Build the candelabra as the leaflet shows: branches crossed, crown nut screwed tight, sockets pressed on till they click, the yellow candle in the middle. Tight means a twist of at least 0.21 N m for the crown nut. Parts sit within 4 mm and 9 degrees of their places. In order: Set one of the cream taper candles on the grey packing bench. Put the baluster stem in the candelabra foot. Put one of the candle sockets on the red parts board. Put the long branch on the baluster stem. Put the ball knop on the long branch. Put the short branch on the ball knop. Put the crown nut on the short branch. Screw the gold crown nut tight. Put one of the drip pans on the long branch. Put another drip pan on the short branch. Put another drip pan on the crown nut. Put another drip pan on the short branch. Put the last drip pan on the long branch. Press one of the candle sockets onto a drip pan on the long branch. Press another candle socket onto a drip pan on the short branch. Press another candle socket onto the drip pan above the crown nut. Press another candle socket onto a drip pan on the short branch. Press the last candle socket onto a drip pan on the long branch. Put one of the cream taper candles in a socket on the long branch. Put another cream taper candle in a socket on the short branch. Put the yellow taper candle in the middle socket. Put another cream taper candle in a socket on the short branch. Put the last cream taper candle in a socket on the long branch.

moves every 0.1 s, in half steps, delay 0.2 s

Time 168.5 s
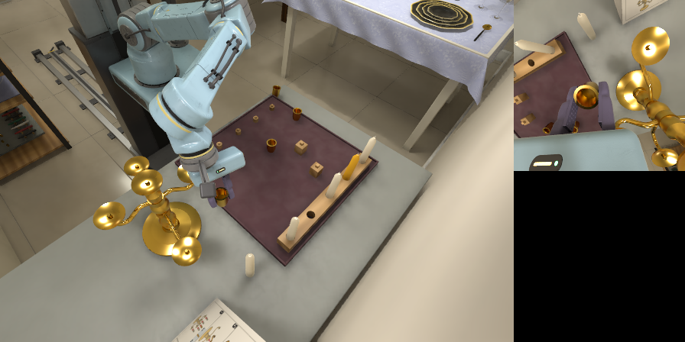C555 R483626316522590463414500449028e488582414

R451512439501486498500e441514435
R457514445499490497500e445518441
R468520460498494499500
R481522476
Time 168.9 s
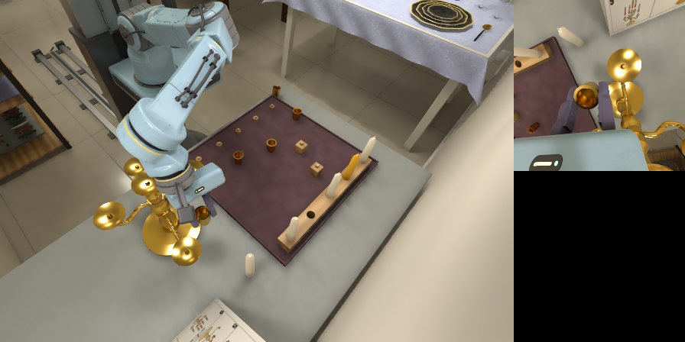C555 R474627305526590465420500440028e476586401

R492512488
hold
hold
hold
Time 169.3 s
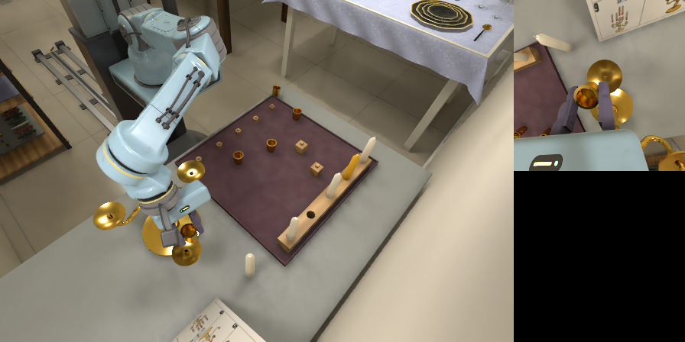C555 R470631300527590465421500439028e473588397

hold
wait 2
R492502486502500501500
R485506473
R484512475
